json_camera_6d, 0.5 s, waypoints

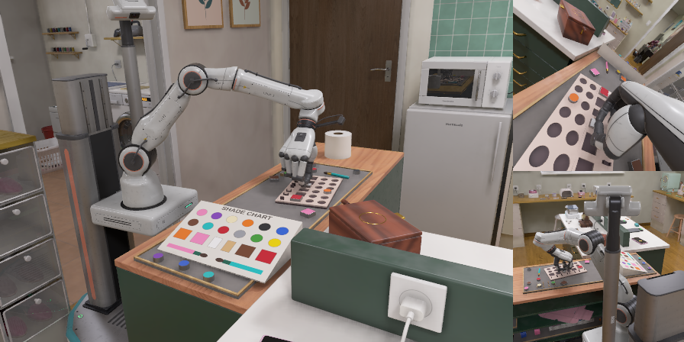R 165 50 1420, 6 95 32, -45 31 -84, 0, tips 24 57 153, 27 73 154, 10 62 93, -14 58 83, -30 58 75. Base. Camera 535, -4 -94 -33
{"arm": {"position": [0.165, 0.050, 1.420], "rotation": [0.891, 0.094, -0.445, -0.451, 0.307, -0.838], "gripper": 0.000, "thumb": [0.024, 0.057, 0.153], "index": [0.027, 0.073, 0.154], "middle": [0.010, 0.062, 0.093], "ring": [-0.014, 0.058, 0.083], "little": [-0.030, 0.058, 0.075]}, "base": [0.000, 0.000, 0.000]}

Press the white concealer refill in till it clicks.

{"arm": {"position": [0.165, 0.040, 1.417], "rotation": [0.901, 0.106, -0.422, -0.433, 0.308, -0.847], "gripper": 0.014, "thumb": [0.024, 0.038, 0.156], "index": [0.024, 0.096, 0.156], "middle": [0.009, 0.061, 0.101], "ring": [-0.014, 0.058, 0.089], "little": [-0.030, 0.056, 0.083]}, "base": [0.000, 0.000, 0.000]}
